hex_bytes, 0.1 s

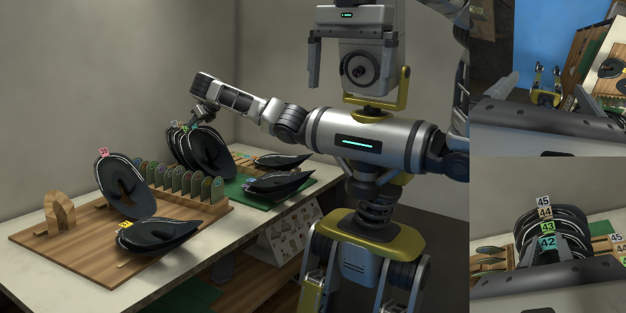R -168 403 1647, -59 66 47, 63 0 78, 31. L 184 97 672, 0 100 0, -78 0 63, 110. Base. Camera 628, 0 31 95, 100 -1 0

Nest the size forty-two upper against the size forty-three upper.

7F27FD813800800800FE4800800800800800800000800800800
